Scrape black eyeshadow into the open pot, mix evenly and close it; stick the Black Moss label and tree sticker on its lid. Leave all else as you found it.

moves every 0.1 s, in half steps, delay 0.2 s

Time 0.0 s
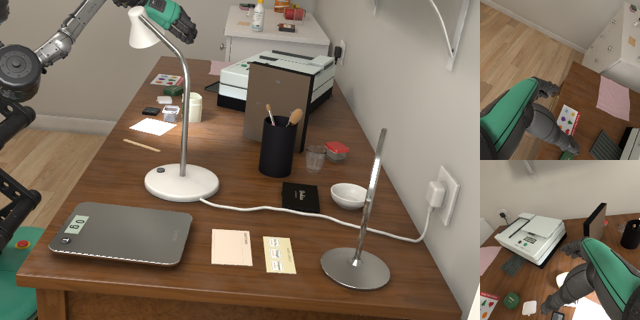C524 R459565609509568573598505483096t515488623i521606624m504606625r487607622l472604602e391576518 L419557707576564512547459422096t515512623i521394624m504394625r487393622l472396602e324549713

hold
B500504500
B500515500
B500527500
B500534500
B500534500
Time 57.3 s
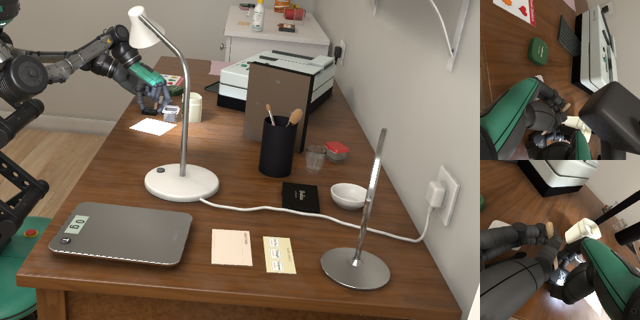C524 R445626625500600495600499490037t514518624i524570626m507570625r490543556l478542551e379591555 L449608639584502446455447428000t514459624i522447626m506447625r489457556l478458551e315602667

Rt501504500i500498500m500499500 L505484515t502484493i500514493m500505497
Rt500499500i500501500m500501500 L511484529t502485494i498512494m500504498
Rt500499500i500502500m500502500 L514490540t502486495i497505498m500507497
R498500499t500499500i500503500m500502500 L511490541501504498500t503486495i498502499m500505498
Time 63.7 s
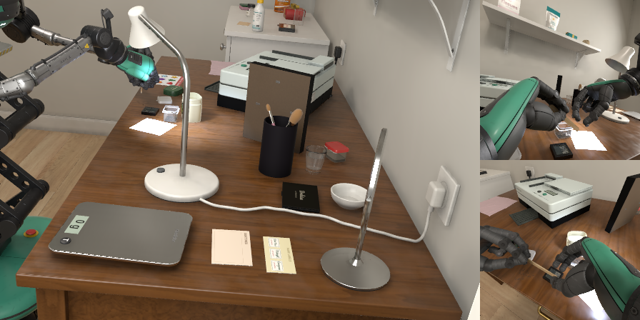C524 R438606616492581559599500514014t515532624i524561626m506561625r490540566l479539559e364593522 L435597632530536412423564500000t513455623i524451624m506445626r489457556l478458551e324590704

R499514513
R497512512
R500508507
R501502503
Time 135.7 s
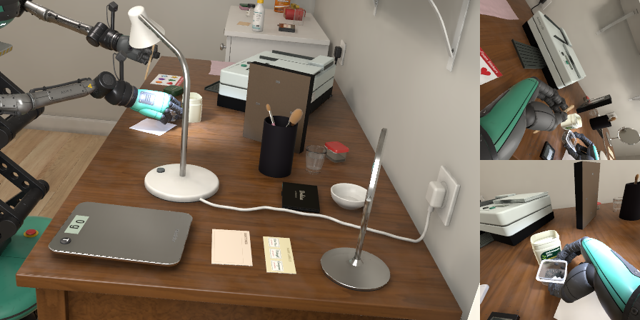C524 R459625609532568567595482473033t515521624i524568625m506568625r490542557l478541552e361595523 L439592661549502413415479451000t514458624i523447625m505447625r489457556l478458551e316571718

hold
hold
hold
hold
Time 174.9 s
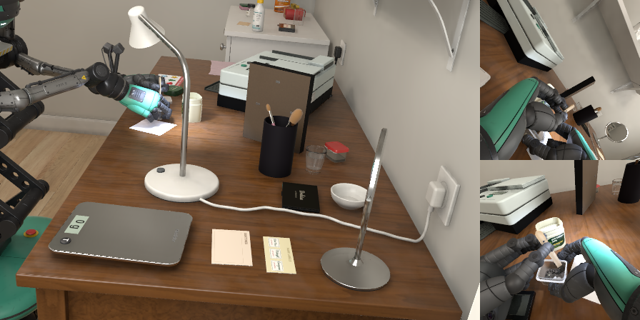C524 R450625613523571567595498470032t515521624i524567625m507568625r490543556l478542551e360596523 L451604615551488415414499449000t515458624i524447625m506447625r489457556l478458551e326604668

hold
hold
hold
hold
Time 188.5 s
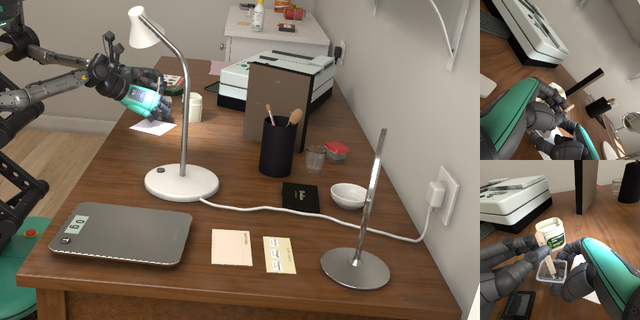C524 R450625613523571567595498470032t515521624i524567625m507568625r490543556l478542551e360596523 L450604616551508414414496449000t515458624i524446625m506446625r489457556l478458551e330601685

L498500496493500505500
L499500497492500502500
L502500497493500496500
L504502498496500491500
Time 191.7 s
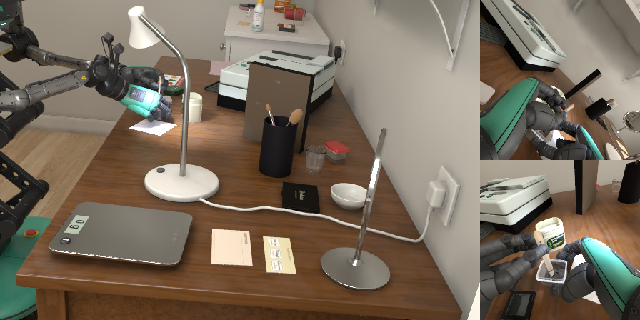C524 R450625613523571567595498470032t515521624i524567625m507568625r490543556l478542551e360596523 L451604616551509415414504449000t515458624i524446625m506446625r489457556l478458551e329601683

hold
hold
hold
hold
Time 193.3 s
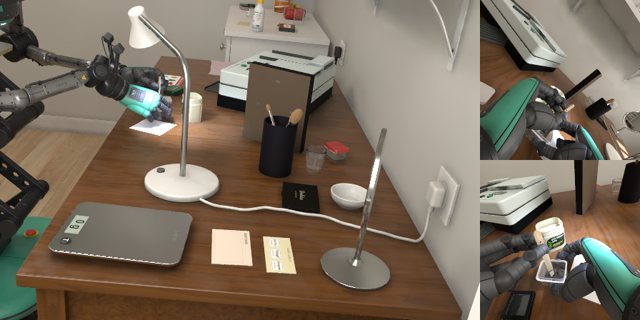C524 R450625613523571567595498470032t515521624i524567625m507568625r490543556l478542551e360596523 L451604616551509415414504449000t515458624i524446625m506446625r489457556l478458551e329601683

Li497509497
hold
hold
hold
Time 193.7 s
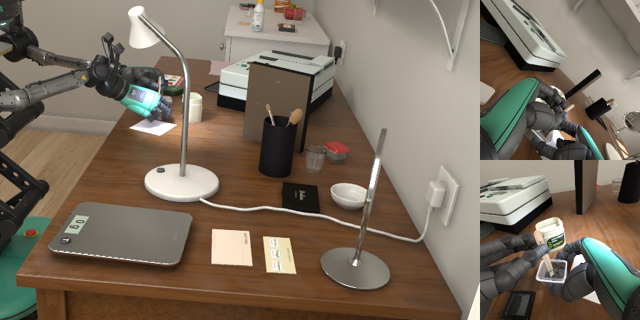C524 R450625613523571567595498470032t515521624i524567625m507568625r490543556l478542551e360596523 L451604616551509415414504449000t515458624i523446625m506446625r489457556l478458551e329601683

hold
hold
hold
L500500500501500503500
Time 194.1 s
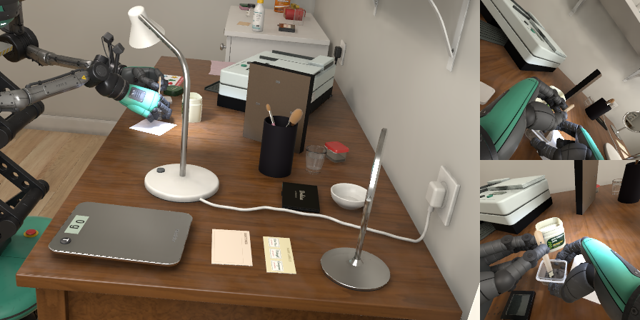C524 R450625613523571567595498470032t515521624i524567625m507568625r490543556l478542551e360596523 L451604616551509415414504449000t515458624i523446626m506446625r489457556l478458551e329601683

L499500502502500504500
L498500503505500503500
L498500503507500504500
L498500503508500502500
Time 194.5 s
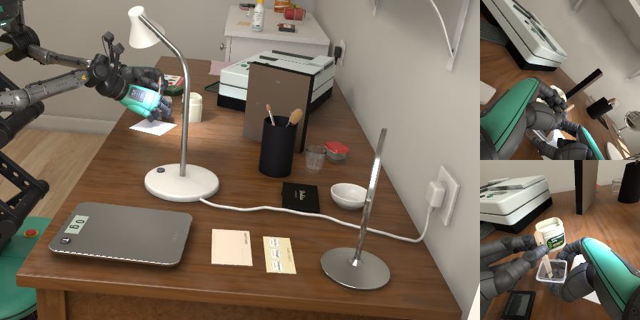C524 R450625613523571567595498470032t515521624i524567625m507568625r490543556l478542551e360596523 L450604617551511415414503449000t515458624i523446626m506446625r489457556l478458551e330601685

L500502504509500501500e512492523
L501502503510502499500
L502502504508502498500
L501502503505500496500
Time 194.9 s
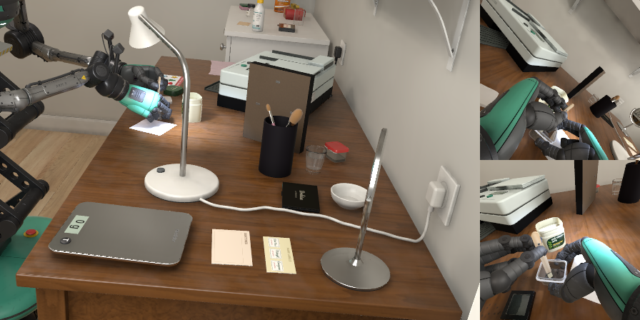C524 R450626613523571567595498470032t515521624i524567625m507568625r490543556l478542551e360596523 L450604617551517416414505449000t515458624i523446626m506446625r489457556l478458551e332599689

L502502501
L502502501500500496500t499483493i499510496m500507497
L502504501499500495500
L501502498498500496500
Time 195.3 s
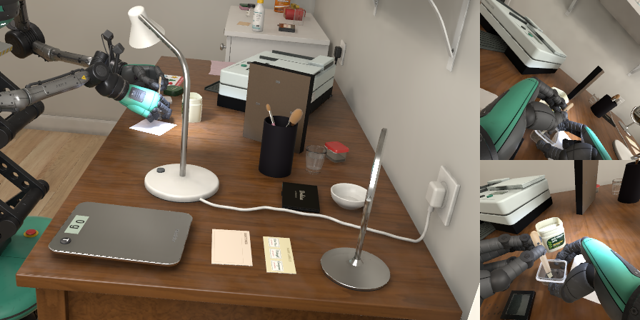C524 R450625613523571567595498470032t515521624i524567625m507568625r490543556l478542551e360596523 L450604618551518416414509450000t515458624i523446626m506447625r489457556l478458551e333599690

L501502498496500500500
L501502498495500501500
L501500498493500500500
L501500498496500495500
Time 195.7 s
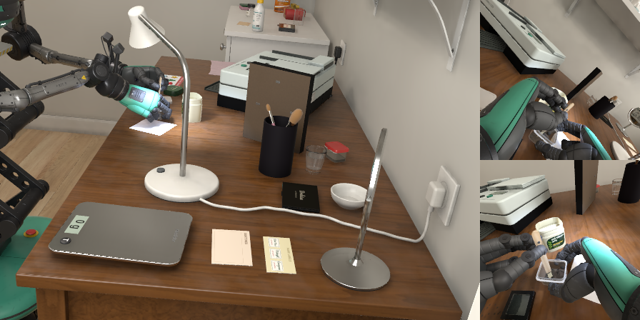C524 R450626613523571567595498470032t515521624i524567625m507568625r490543556l478542551e360596523 L451604617551515415414509450000t516458624i524446626m506447625r489457556l478458551e331600686

L503502499500500493500
L502502501503500495500
L501500503504500498500
L501500503505500499500
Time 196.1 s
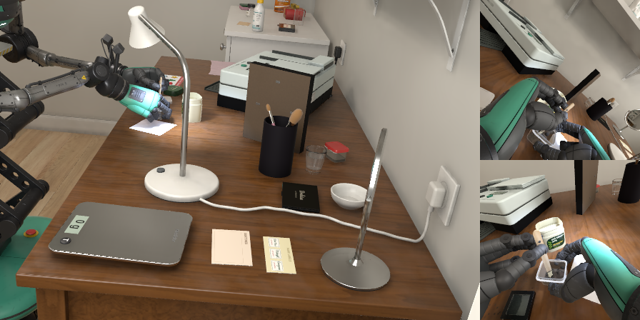C524 R450625613523571567595498470032t515521624i524567625m507568625r490543556l478542551e360596523 L451604617552511415414510449000t516458624i524446626m506447625r489457556l478458551e329602682

L501500503505500499500
L502500501503500495500
L503502499500500493500
L501502498498500499500
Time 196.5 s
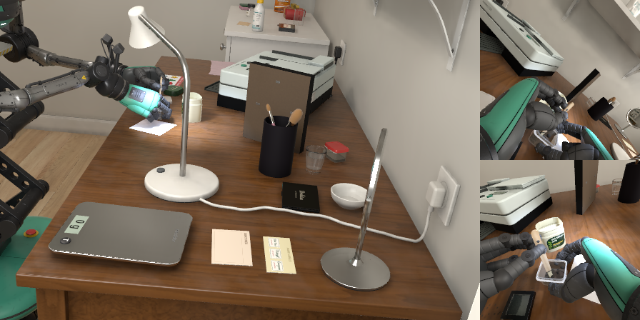C524 R450625613523571567595498469032t515521624i524567625m507568625r490543556l478542551e360596523 L451604618552513415415514450000t516458624i524445626m506447625r489457556l478458551e330601683

L498500499498500503500
L498500499497500505500
L498500499497500505500
hold
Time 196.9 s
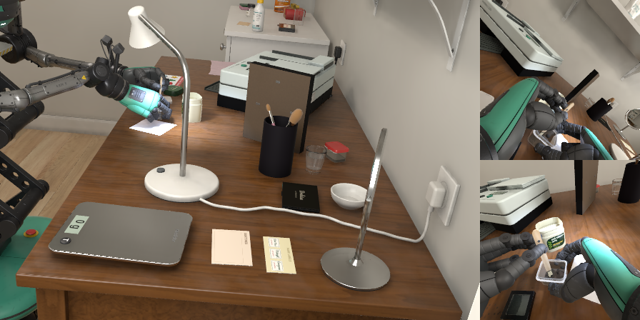C524 R450626613523571567595498470032t515521624i524567625m507568625r490543556l478542551e360596523 L451604617552512415414513450000t516458624i524445626m506447625r489457556l478458551e329602681

hold
hold
hold
hold
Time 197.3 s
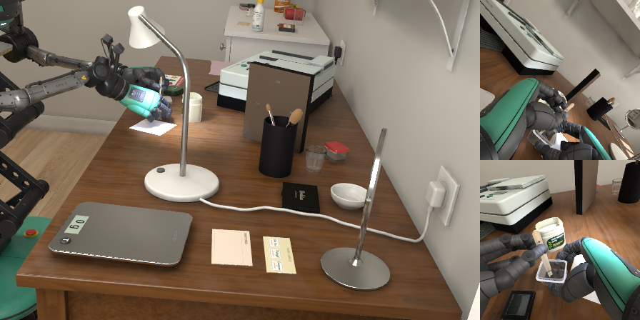C524 R450625613523571567595498470032t515521624i524567625m507568625r490543556l478542551e360596523 L451604617551512415414511450000t516458624i524445626m506447625r489457556l478458551e329602683

hold
hold
hold
hold
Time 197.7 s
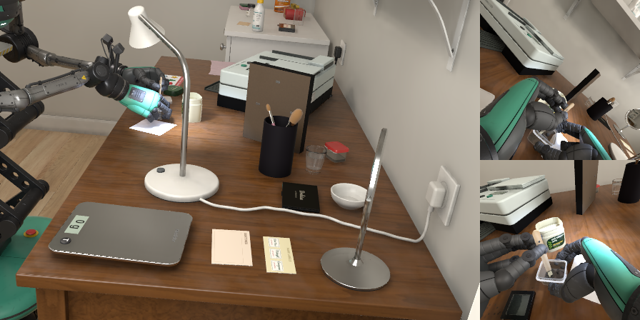C524 R450625613523571567595498470032t515521624i524567625m507568625r490543556l478542551e360596523 L451604617551512415414511450000t516458624i524445626m506447625r489457556l478458551e329602683

hold
hold
hold
Lt497484493i497511495m499506497
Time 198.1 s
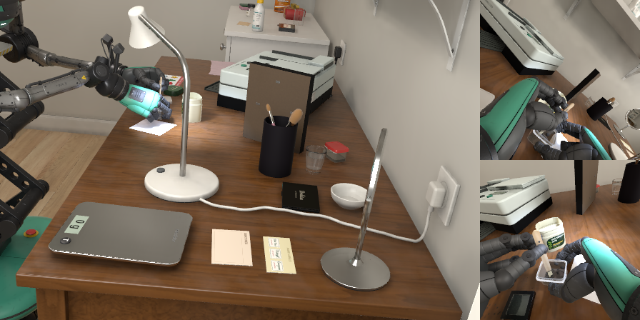C524 R450625613523571567595498470032t515521624i524567625m507568625r490543556l478542551e360596523 L451604617551512415414511450000t516458624i524445626m506447625r489457556l478458551e329602683

hold
hold
hold
hold
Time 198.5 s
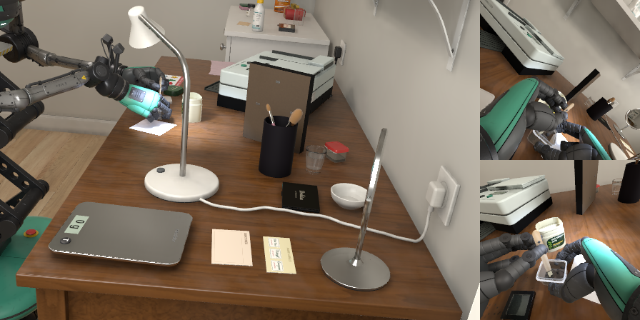C524 R450625613523571567595498470032t515521624i524567625m507568625r490543556l478542551e360596523 L451604617551512415414511450000t515458624i524446625m506447625r489457556l478458551e329602683

hold
hold
hold
hold
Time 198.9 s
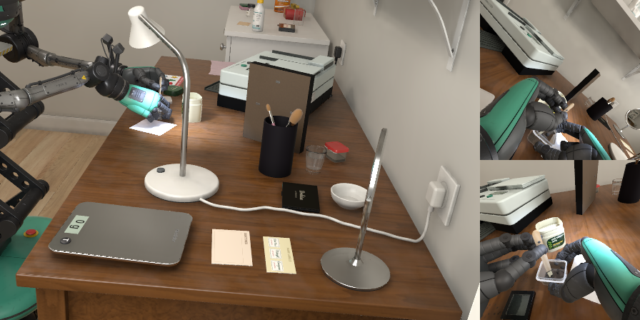C524 R450625613523571567595498469032t515521624i524567625m507568625r490543556l478542551e360596523 L451604617551512415414511450000t515458624i524446625m506447625r489457556l478458551e329602683

hold
hold
hold
hold
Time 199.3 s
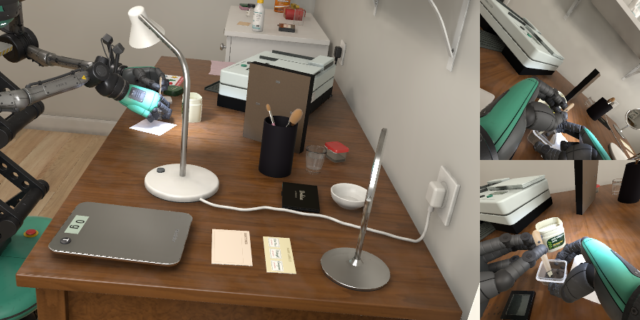C524 R450625613523571567595498470032t515521624i524567625m507568625r490543556l478542551e360596523 L451604617551512415414511450000t515458624i524446625m506447625r489457556l478458551e329602683

hold
hold
hold
hold
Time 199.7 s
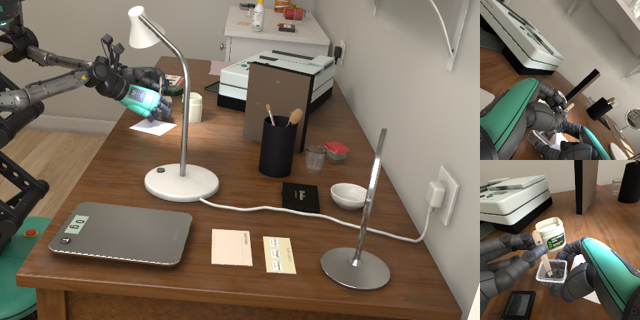C524 R450625613523571567595498470032t515521624i524567625m507568625r490543556l478542551e360596523 L451604617551512415414511450000t515458624i524446625m506447625r489457556l478458551e329602683

hold
hold
hold
hold
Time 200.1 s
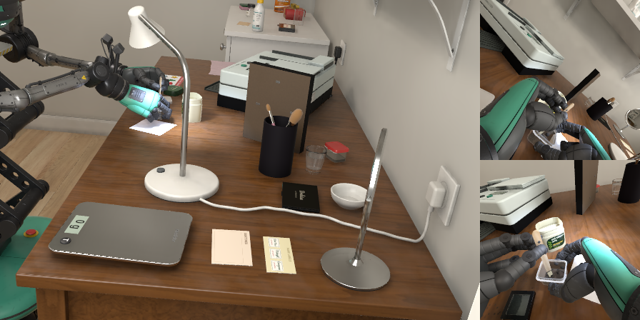C524 R450625613523571567595498470032t515521624i524567625m507568625r490543556l478542551e360596523 L451604617551512415414511450000t515458624i524446625m506447625r489457556l478458551e329602683

L500496500499500502500
L498492499499500506500
L497492501503498506500
L496496502505498507500
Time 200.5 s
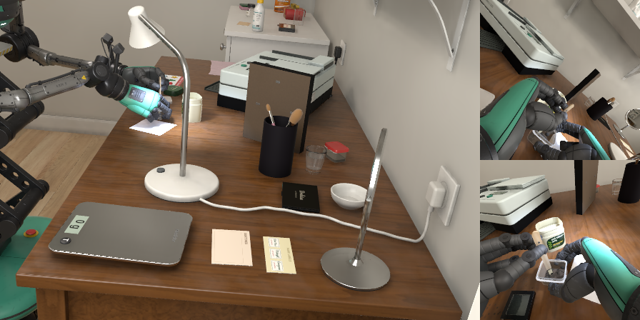C524 R450625613523571567595498470032t515521624i524567625m507568625r490543556l478542551e360596523 L451604617551512415414510450000t514458624i524447625m506446625r489457556l478458551e330601684

L496498502506500506500
L498500503506502506500
L501500503503500502500
L502500501503500495500
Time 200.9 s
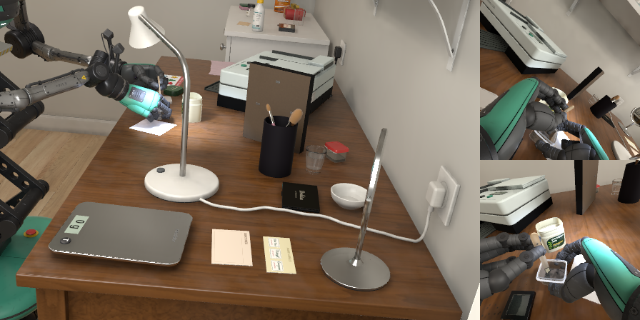C524 R450625613523571567595498470032t515521624i524567625m507568625r490543556l478542551e360596523 L450603618551517416414507449000t514458624i524447625m506446625r489457556l478458551e332599690

L503500499501500491500
L503500499498500492500
L503502499498500492500t500483493i498508497m500508496
L504502500500500493500
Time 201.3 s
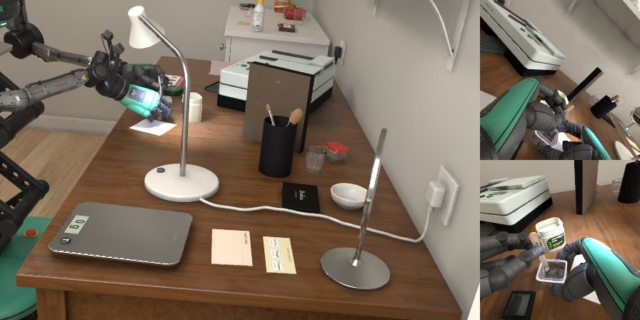C524 R450625613523571567595498470032t515521624i524567625m507568625r490543556l478542551e360596523 L451603618552517416414511449000t514458624i524447625m506446625r489457556l478458551e332600689

L504500500498502492500
L503502499498502492500
L501502498496500495500
L501500498494500499500
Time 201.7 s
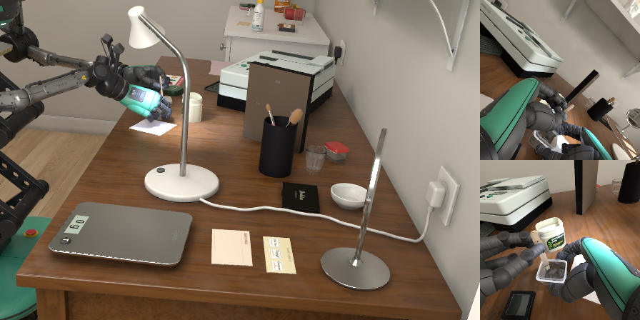C524 R450625613523571567595498470032t515521624i524567625m507568625r490543556l478542551e360596523 L452604618552513415415515450000t514458624i524447625m507446625r489457556l478458551e330601683

L500500496492500498500
L500500496492500498500t501484493i498509496
L500500496493500500500
L499500497493500500500
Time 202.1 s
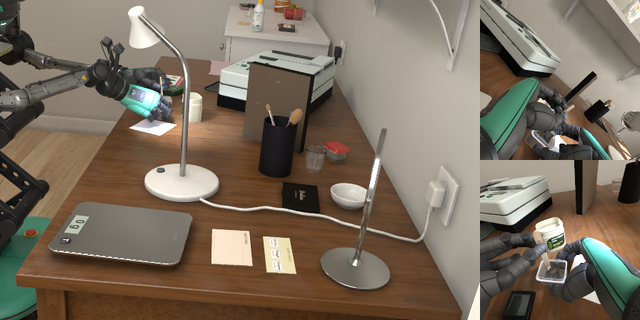C524 R450625613523571567595498470032t515521624i524567625m507568625r490543556l478542551e360596523 L452604617552508415415514450000t514458624i524447625m507446625r489457556l478458551e328603678

L499500497493500500500
L499500497495500501500
L498500499501500503500
L499498502505500503500
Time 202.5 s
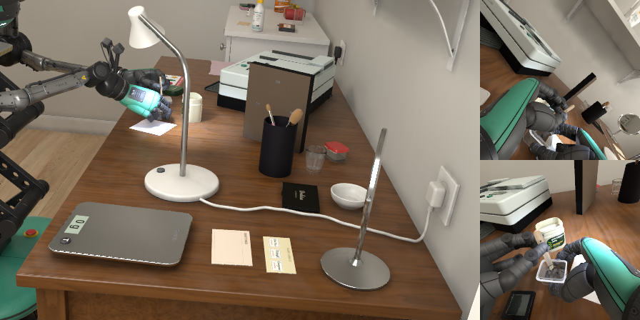C524 R450625613523571567595498470032t515521624i524567625m507568625r490543556l478542551e360596523 L452604616552504414415511449000t514459624i524447625m507446625r489457556l478458551e327603674

L498496503507500504500
L498496503507500504500
L499498502506500506500
L499498502504500505500
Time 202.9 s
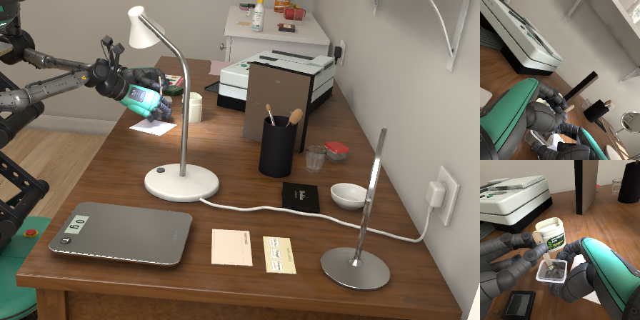C524 R450625613523571567595498470032t515521624i524567625m507568625r490543556l478542551e360596523 L451604617552507415414511449000t514459624i524447625m507446625r489457556l478458551e328603678

L496498502504500505500e512492532
L496498502504500505500e513490533
L497498501503500506500
L497498501500500507500
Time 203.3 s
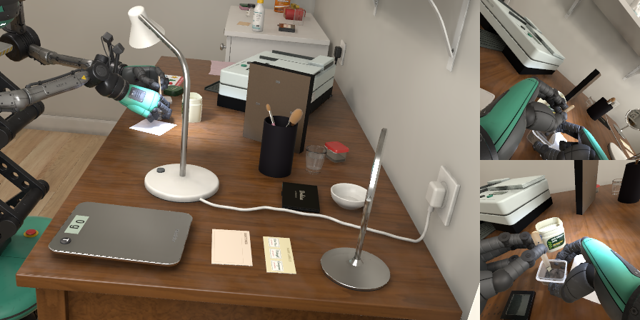C524 R450625613523571567595498470032t515521624i524567625m507568625r490543556l478542551e360596523 L451604617551513415414509449000t514459624i524447625m507446625r489457556l478458551e330601685

L497500501500500507500
L497498501500500507500t502483494i498508497m499508496
L497498501503500506500
L499498502505500503500
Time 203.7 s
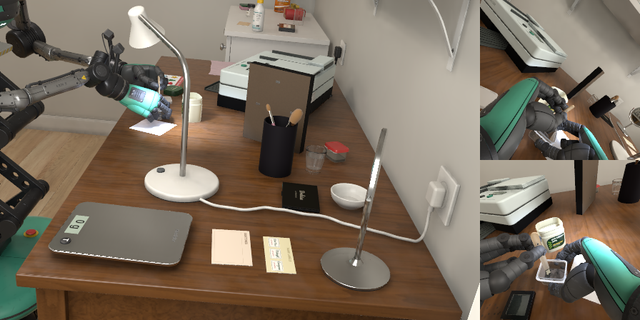C524 R450625613523571567595498470032t515521624i524567625m507568625r490543556l478542551e360596523 L450604617551516415414506449000t514459624i524447625m507446625r489457556l478458551e333599691

L502498501502500497500
L503500499501500491500
L504502500500500488500
L504502500499500490500
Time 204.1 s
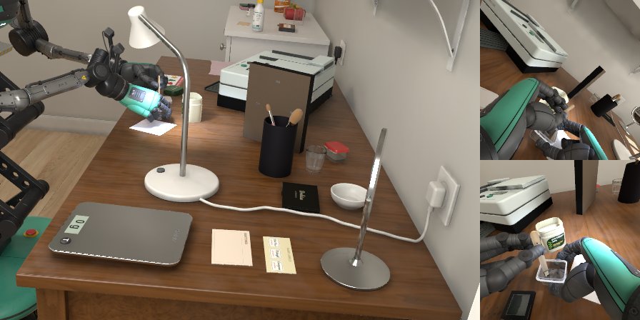C524 R450625613523571567595498470032t515521624i524567625m507568625r490543556l478542551e360596523 L450603618551518416414506449000t515458624i524447625m507446625r489457556l478458551e334598693

L503500499499500495500
hold
hold
hold
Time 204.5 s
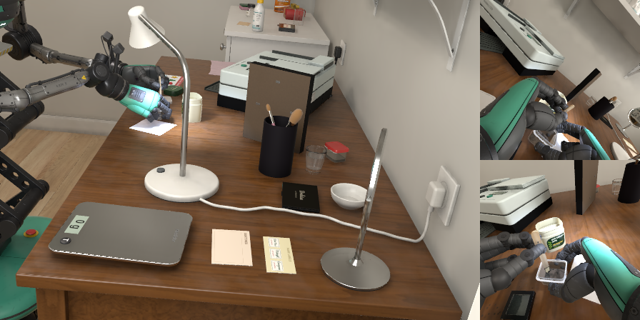C524 R450625613523571567595498470032t515521624i524567625m507568625r490543556l478542551e360596523 L451603617551515416414511450000t515458624i524447625m507446625r489457556l478458551e331600687

hold
hold
hold
hold
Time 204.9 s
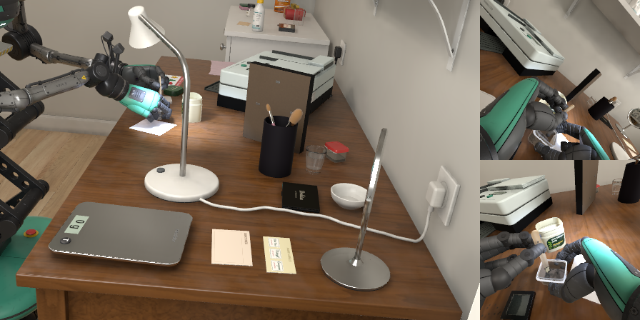C524 R450625613523571567595498470032t515521624i524567625m507568625r490543556l478542551e360596523 L451603618552515416414511450000t515458624i524447625m507446625r489457556l478458551e331600687

hold
hold
hold
hold
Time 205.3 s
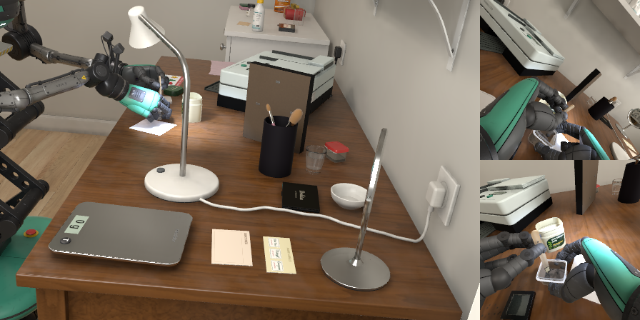C524 R450625613523571567595498470032t515521624i524567625m507568625r490543556l478542551e360596523 L451603618552515416414511450000t515458624i524447625m507446625r489457556l478458551e331600687

hold
hold
hold
hold
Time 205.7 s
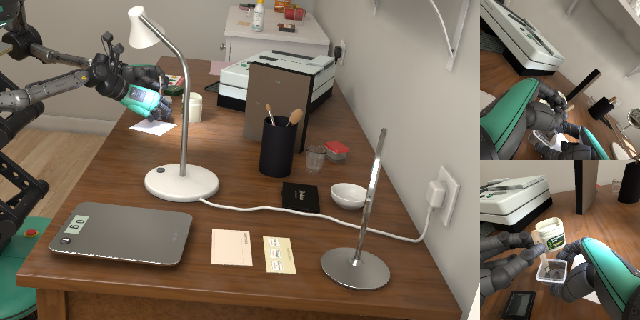C524 R450625613523571567595498470032t515521624i524567625m507568625r490543556l478542551e360596523 L451603618552515416414511450000t515458624i524447625m507446625r489457556l478458551e331600687

hold
hold
hold
hold
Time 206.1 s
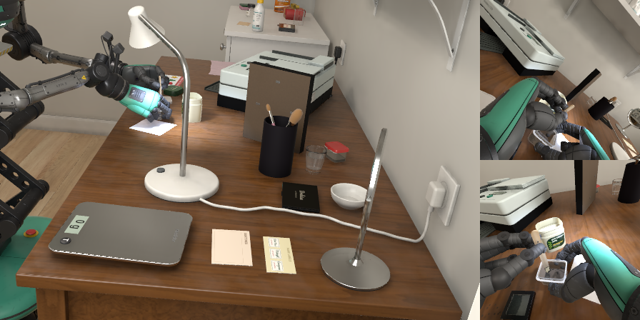C524 R450625613523571567595498470032t515521624i524567625m507568625r490543556l478542551e360596523 L451603618552515416414511450000t515458624i524447625m507446625r489457556l478458551e331600687

hold
hold
Lt502483493m499509495
hold
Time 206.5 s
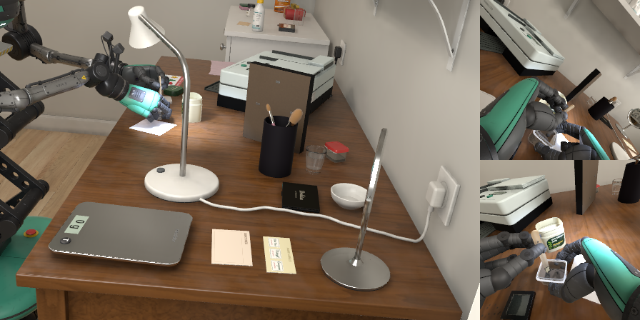C524 R450625613523571567595498470032t515521624i524567625m507568625r490543556l478542551e360596523 L451603618552515416414511450000t515458624i524447625m507446625r489457556l478458551e331600687

hold
hold
hold
hold
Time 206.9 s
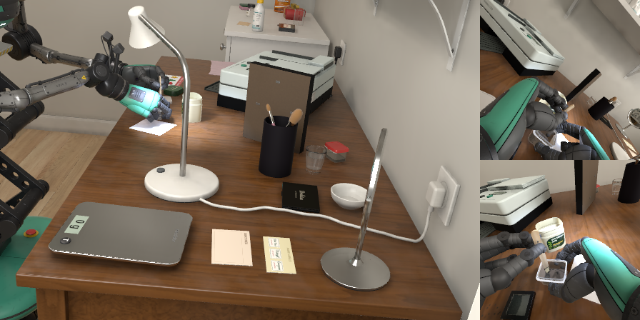C524 R450625613523571567595498470032t515521624i524567625m507568625r490543556l478542551e360596523 L451603618552515416414511450000t515458624i524447625m507446625r489457556l478458551e331600687

hold
hold
hold
hold
